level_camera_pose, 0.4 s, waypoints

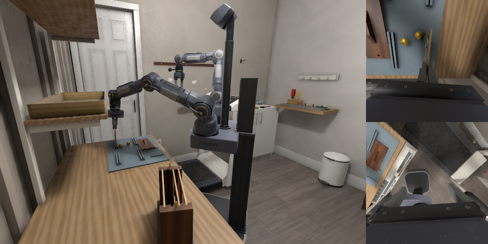R -32 76 1437, 0 100 0, 37 0 93, 110. L -474 330 1120, -10 99 -5, -91 -11 -41, 3. Base. Camera 471, 0 25 97, 100 0 0
R492519609500600500537500593110 L381582530490599495409489459003 B500500500

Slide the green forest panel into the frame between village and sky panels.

L383578530489599495410488459000
